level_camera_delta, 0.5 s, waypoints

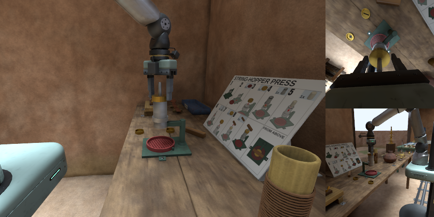R -10 88 527, 0 100 0, 81 0 -59, 67. Base. Camera 1052, 0 25 97, 100 1 0

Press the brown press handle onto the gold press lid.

R501483500500500500507 B500500500
